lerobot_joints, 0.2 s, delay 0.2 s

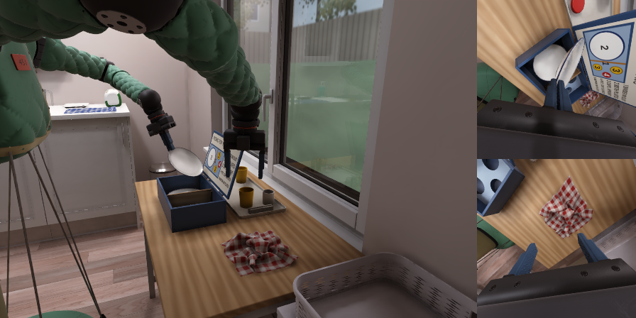R joints 96 51 -114 112 86 -71 -4, 709 -247 252, 0 0 -100, 91 -42 -1, 80. L joints 69 69 -95 137 51 -58 127, 552 236 221, 32 -26 -91, 71 -57 42, 2. Torso joints 722. Base. Camera 447 -1022 531, 29 92 -28, 95 -30 0
{"right_j1.pos": 95.7, "right_j2.pos": 50.9, "right_j3.pos": -113.6, "right_j4.pos": 111.5, "right_j5.pos": 86.2, "right_j6.pos": -70.6, "right_j7.pos": -4.4, "right_grip.pos": 73, "left_j1.pos": 69.1, "left_j2.pos": 69.3, "left_j3.pos": -95.3, "left_j4.pos": 136.9, "left_j5.pos": 51.3, "left_j6.pos": -58.3, "left_j7.pos": 126.9, "left_grip.pos": 2, "t1.pos": 721.8, "forward.pos": 0.0, "left.pos": 0.0, "turn_left.pos": 0.0}

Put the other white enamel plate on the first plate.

{"right_j1.pos": 95.8, "right_j2.pos": 51.0, "right_j3.pos": -113.6, "right_j4.pos": 111.7, "right_j5.pos": 86.2, "right_j6.pos": -70.5, "right_j7.pos": -4.3, "right_grip.pos": 73, "left_j1.pos": 66.8, "left_j2.pos": 65.8, "left_j3.pos": -95.2, "left_j4.pos": 136.7, "left_j5.pos": 47.1, "left_j6.pos": -60.0, "left_j7.pos": 132.1, "left_grip.pos": 0, "t1.pos": 721.9, "forward.pos": -0.1, "left.pos": 0.0, "turn_left.pos": 0.0}
